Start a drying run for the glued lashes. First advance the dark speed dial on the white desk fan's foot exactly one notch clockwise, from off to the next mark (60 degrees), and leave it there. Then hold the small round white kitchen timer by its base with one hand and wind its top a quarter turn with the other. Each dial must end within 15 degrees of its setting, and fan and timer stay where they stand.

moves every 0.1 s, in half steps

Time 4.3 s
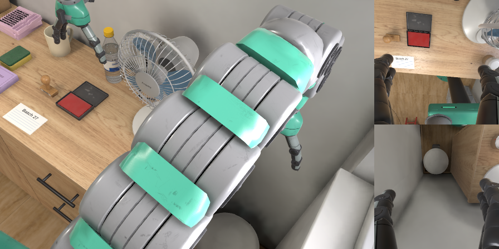C552 R554657358500600500414500551126t500425646i512574647m488574647e520565310 L438656432500600500586500449126t500575645i512426647m488426647e415568376

hold
R490506506503498500500t500506500i500494500m500494500
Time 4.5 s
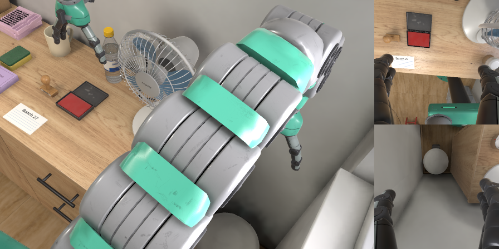C552 R554657358500600500414500551126t500425646i512573647m488573647e520565310 L438656432500600500586500449126t500575645i512426647m488426647e415568377

R475518517508494501500t500512500i500489500m500489500
R451534532514490501500t500511500i500489500m500489500
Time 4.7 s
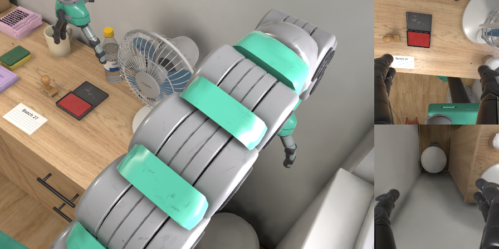C552 R552658360500600502413499550118t500432646i512567647m488567647e519565309 L438656432500600500586500449126t500575645i512426647m488426647e415568376

R431546545518486500500t500509499i500490499m500490499
R414556554521484500500t500507500i500489500m500489500
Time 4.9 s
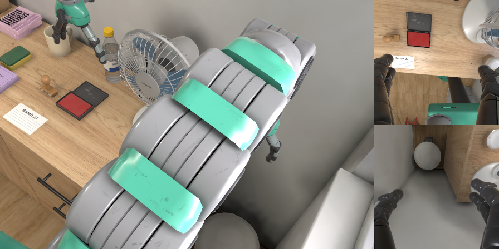C552 R543664366500599510410495544102t500439646i512559647m488559647e516567309 L438656432500600500586500449126t500575645i512426647m488426647e415568376

R409560557524484500500t500506500i500489500m500489500
R404560558524486500500t500506500i500489500m500489500
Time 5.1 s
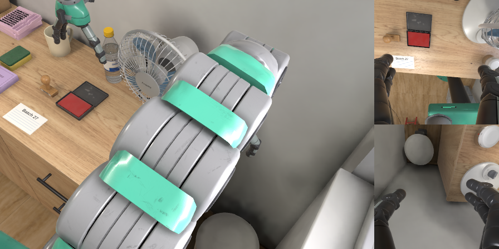C552 R534671372499598518408493538092t500443646i512552647m488552647e513569310 L438656432500600500586500449126t500575645i512426647m488426647e415568376

R404558558524486500500t500507500i500496500m500496500
R404558558524486500500t500507500i500496500m500496500
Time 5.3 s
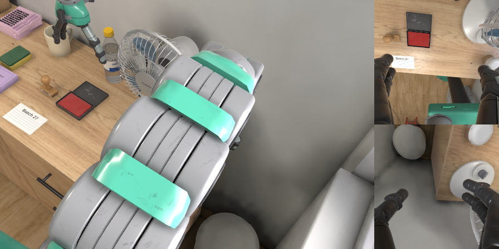C552 R524677378499597525406490533084t500447646i512548647m488548647e510571312 L438656432500600500586500449126t500575645i512426647m488426647e415568376

R406560559524484500500t500501500i500499500m500499500
R406560559524484497500t500505501i500491500m500491500
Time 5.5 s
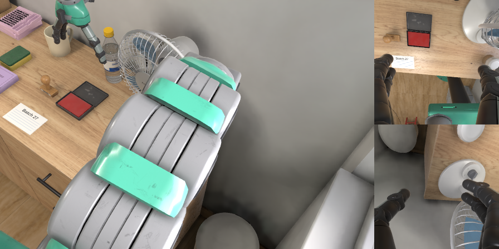C552 R514683384498595532405488527082t500449646i512547647m488547647e507574314 L438656432500600500586500449126t500575645i512426647m488426647e415568376

R407562558526484496500t500500499i500499500m500499500
R408564559529484496500t500502500i500499500m500499500
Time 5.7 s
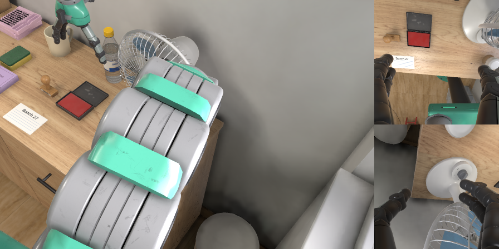C552 R505689390498592540403488521077t500450646i512544647m488544647e503578319 L438656432500600500586500449126t500575645i512426647m488426647e415568376

R411566560529484496500t500502500i500502500m500502500
R420564555529484496500t500503500
